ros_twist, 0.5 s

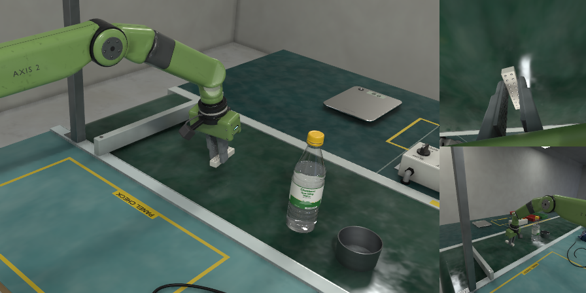R 504 381 36, 17 15 -97, -79 61 -5, 17. Camera 383 -752 698, 9 87 -48, 100 -6 7

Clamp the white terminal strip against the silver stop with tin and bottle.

twist: {linear: {x: -0.073, y: 0.137, z: 0.001}, angular: {x: 0.00, y: -0.32, z: 1.31}}
gripper: {position: 0.000}
